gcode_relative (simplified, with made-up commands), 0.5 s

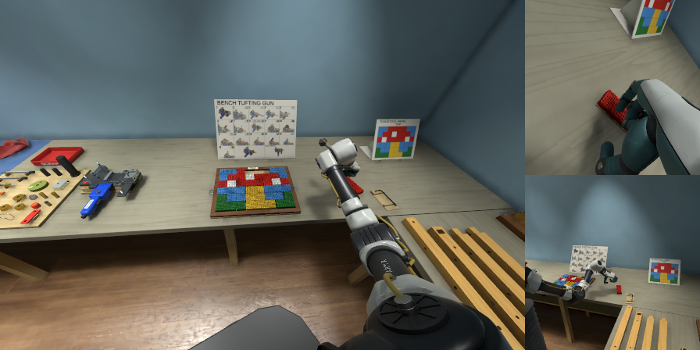R 478 -629 57, 0 1 -100, 17 -98 0, 29, tips 16 16 107, 16 77 108, 6 44 74, -10 40 66, -22 39 59. Base. Head -26 38. Camera 123 -43 600, 64 -34 -69, -43 -90 4

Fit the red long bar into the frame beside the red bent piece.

G91 G1 X-29.1 Y-56.2 Z-32.1 A0.1 B-0.3 C-8.8 S29.6
